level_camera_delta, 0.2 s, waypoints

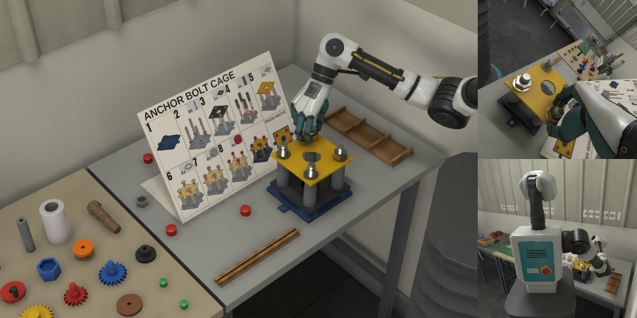R 165 1092 1344, 0 100 1, -62 1 -79, 40, tips 15 19 124, 24 74 125, 6 74 126, -10 40 66, -21 39 59. Base. Camera 1237, -1 66 75, 100 2 0

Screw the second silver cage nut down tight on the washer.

R499500500499459500501t500500500m500500500r500500500l500500500 B500500500
